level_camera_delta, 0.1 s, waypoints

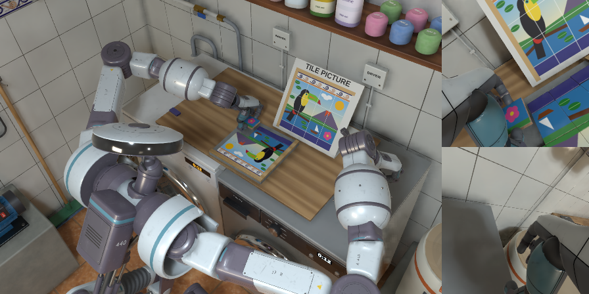R 428 1169 896, -1 100 0, 99 0 13, 37, tips 22 19 142, 23 98 144, 9 55 93. L 18 1262 1308, 1 100 0, -66 0 -75, 30, tips 24 -25 133, 24 -94 135, 9 -56 79. Base. Camera 1314, -6 73 68, 100 8 0

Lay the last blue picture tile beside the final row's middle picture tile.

R499500500500499500501t499500500i500499500m500500499 L496513504500501500484t500493498i501510498m500500500 B500500500
